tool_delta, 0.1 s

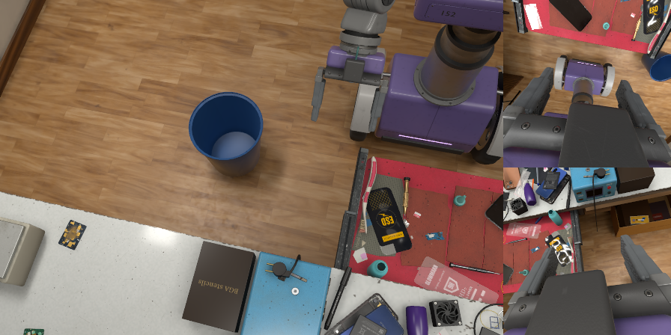R 98 775 377, -17 70 -70, -97 0 24, 94. L 449 714 326, 0 100 0, -97 0 24, 94. Camera 1762, -9 93 35, 100 9 0

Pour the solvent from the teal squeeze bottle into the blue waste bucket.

R526463527500509500500 L500489500500500500500
